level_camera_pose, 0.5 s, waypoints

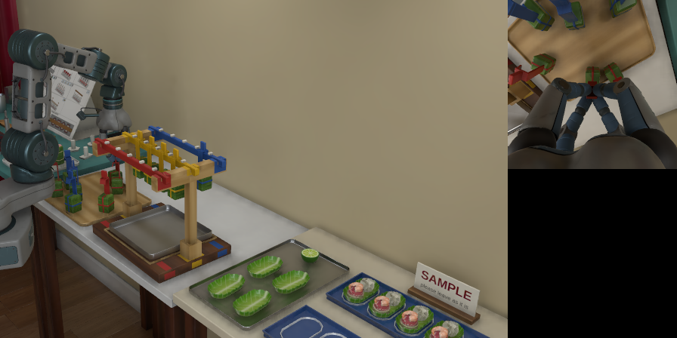R -410 744 1821, 0 100 0, 57 0 82, 10, tips 0 -15 157, 15 0 156, 0 14 156, -13 0 156. Base. Camera 879, 1 39 92, 100 -3 0
R397686705500600500557500582010t500500500i500500500m500500500r500500500 B500500500

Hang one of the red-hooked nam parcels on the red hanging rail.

R397663705500600500570500571000t500506497i492500496m500491495r509500495
